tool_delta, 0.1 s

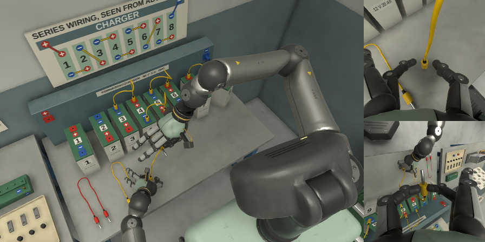R -53 750 414, -43 87 -25, -74 -50 -45, 9, tips 0 -15 128, 23 83 143, 0 11 130, -23 80 145. L -116 1121 465, 7 69 72, 98 8 -17, 33, tips 0 26 145, 23 -102 129, 0 -25 146, -23 -103 129. Base. Camera 1918, 2 82 57, 100 -2 0

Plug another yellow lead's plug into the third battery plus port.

R500500500500500500491t500509495i500505496m500487492r500500500 L500500500500500500501t500501500i500500500m500500500r500500500 B500500500
